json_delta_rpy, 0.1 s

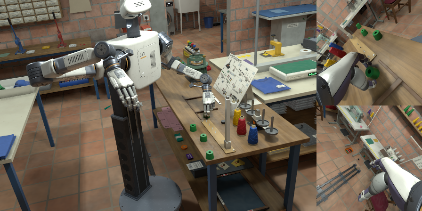R 359 -420 475, 0 -1 -100, 96 -29 0, 96, tips 15 -12 123, 21 106 124, 4 106 125, -13 107 122, -28 104 102. L 276 361 33, 0 0 -100, -57 82 0, 50, tips 14 -14 124, 24 -79 125, 7 -79 125, -10 -40 66, -21 -39 59. Base. Camera 1143 -1187 976, -57 69 -44, 80 59 -10

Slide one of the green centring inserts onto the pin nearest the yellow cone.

{"left": {"grip": 0.50, "thumb": {"thumb_x": 0.5, "thumb_y": -3.0, "thumb_z": 0.0}, "index": {"index_x": 0.0, "index_y": 2.5, "index_z": 0.0}, "middle": {"middle_x": 0.0, "middle_y": 2.5, "middle_z": 0.0}}}
